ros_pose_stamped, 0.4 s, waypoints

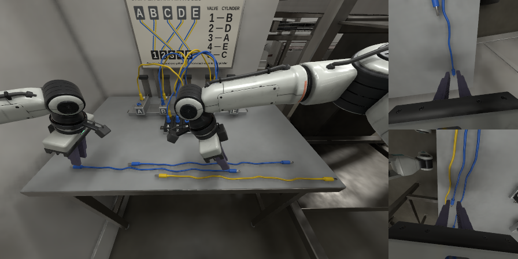R 398 -101 62, 1 -43 -90, 100 1 0, 20. L 414 400 62, 0 43 -91, -100 -1 0, 21. Base. Head 0 43. Camera 153 0 443, 73 0 -68, 0 -100 0
right_pose: {position: {x: 0.3979, y: -0.1015, z: 0.0621}, orientation: {x: 0.687, y: 0.693, z: -0.153, w: 0.156}}
right_gripper: {position: 0.0205}
left_pose: {position: {x: 0.4143, y: 0.3999, z: 0.0624}, orientation: {x: -0.693, y: 0.687, z: 0.153, w: 0.155}}
left_gripper: {position: 0.0205}
base: {forward: 0.0000, left: 0.0000, turn_left: 0.000}
head: {pan: 0.000, tilt: 0.749}

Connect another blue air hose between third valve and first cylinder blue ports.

right_pose: {position: {x: 0.3974, y: -0.1334, z: 0.0175}, orientation: {x: 0.697, y: 0.683, z: -0.158, w: 0.151}}
left_pose: {position: {x: 0.4133, y: 0.4326, z: 0.0187}, orientation: {x: -0.682, y: 0.699, z: 0.153, w: 0.154}}
base: {forward: 0.0001, left: 0.0000, turn_left: 0.000}
